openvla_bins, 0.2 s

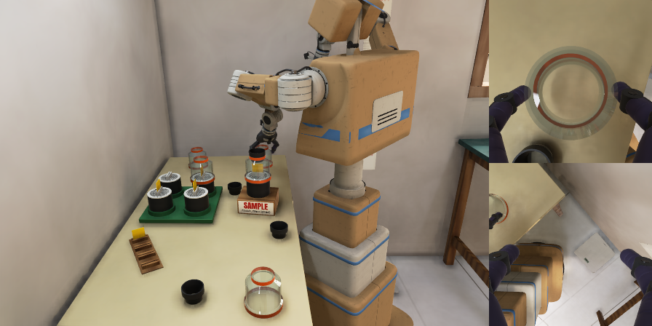R 316 -351 1656, -16 81 56, 73 -29 62, 107, tips 0 -62 146, 0 61 147. L 82 -48 1645, -14 60 79, 95 -15 28, 84, tips 0 51 146, 0 -50 147. Base. Camera 1431, -4 -93 -37

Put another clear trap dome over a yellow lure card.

128 128 128 128 128 128 217 128 128 128 128 128 128 116 100 107 128 122 126 140 128 129 128 128 130 128 128 128 128
